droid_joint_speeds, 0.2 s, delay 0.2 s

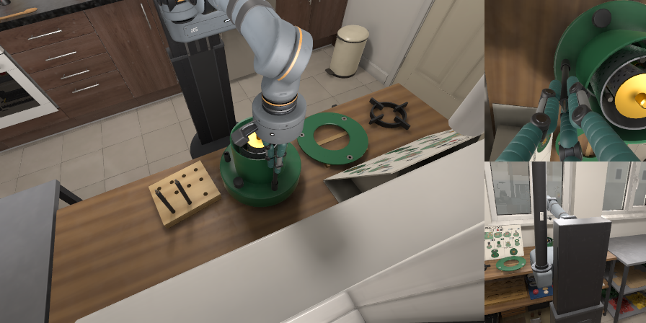R joints 21 -29 67 39 -25 87 -157, 716 11 189, 1 0 -100, -65 -76 0, 11. Torso joints 823. Base. Camera 1011 -155 687, -56 15 -82, 38 92 -9

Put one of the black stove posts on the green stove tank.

[0.04, -0.05, -0.02, 0.04, 0.01, -0.03, 0.02, 0.83, 0.000, 0.000, 0.000, 0.00]
